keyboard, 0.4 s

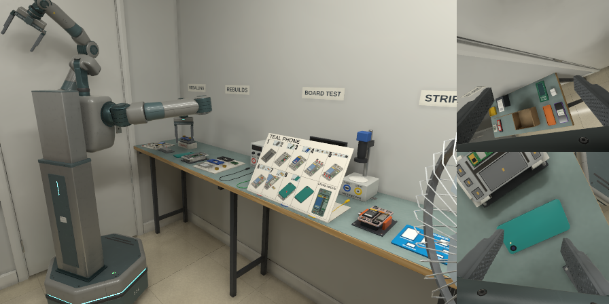R -303 420 1857, 0 100 0, -100 0 -3, 92. L -1136 -195 1589, -66 75 5, 69 59 42, 128. Base. Camera 1345, 0 26 97, 100 0 0

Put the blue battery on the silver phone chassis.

R> a46 r2 w60 e17
